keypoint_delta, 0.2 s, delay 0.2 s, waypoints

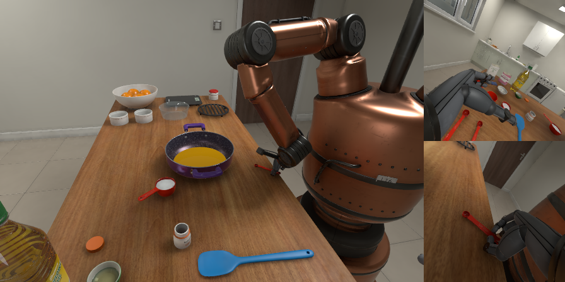R 233 503 673, -21 96 16, 45 -5 89, 4, tips 15 26 90, 15 48 91, 5 37 57, -8 35 51. L 270 291 152, -79 18 59, 60 0 80, 81, tips 13 10 103, 18 -89 104, 3 -89 105, -11 -90 102. Camera 501, 1 49 87, 100 -2 0

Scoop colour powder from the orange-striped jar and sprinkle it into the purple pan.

R497480504508502500502502493t500503499i501497499m500500499r500500500 L500500500
